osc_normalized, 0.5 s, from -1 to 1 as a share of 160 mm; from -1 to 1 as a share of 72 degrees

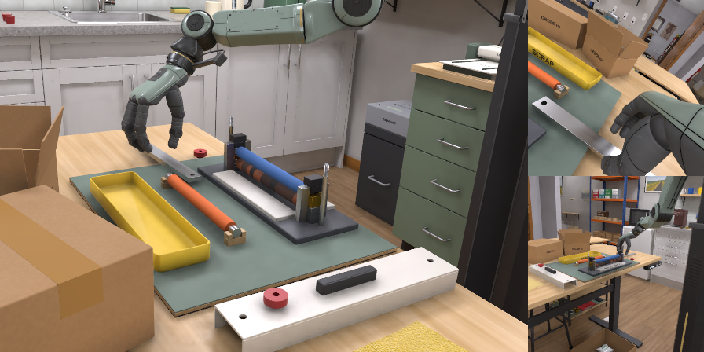R 708 -88 43, -5 13 -99, 90 43 1, 43, tips 19 26 149, 27 86 149, 5 91 150, -16 86 146. Base. Camera 714 1079 421, -19 -91 -36, -98 18 5

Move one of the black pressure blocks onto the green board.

[-0.002, 0.000, 0.092, 0.000, 0.000, 0.000, 0.29, 0.000, 0.000, 0.000, 0.000, 0.002, 0.006, 0.000, -0.017, 0.000, 0.000, 0.000, 0.000, 0.000, 0.000, 0.000]
